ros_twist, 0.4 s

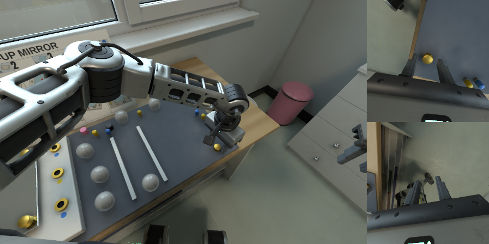R 301 -384 155, 0 0 -100, -38 -92 0, 36. L 395 -90 35, -1 0 -100, 75 66 -1, 46. Base. Head 5 52. Camera 115 6 509, 61 5 -79, 8 -100 0

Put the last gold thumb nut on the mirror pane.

right_twist: {linear: {x: 0.000, y: 0.000, z: 0.000}, angular: {x: 0.00, y: 0.00, z: 0.00}}
right_gripper: {position: 0.036}
left_twist: {linear: {x: -0.001, y: -0.001, z: -0.025}, angular: {x: 0.00, y: 0.00, z: 0.00}}
left_gripper: {position: 0.046}
cmd_vel: {linear: {x: 0.000, y: 0.000}, angular: {z: 0.000}}
head: {pan: 0.00, tilt: 0.00}
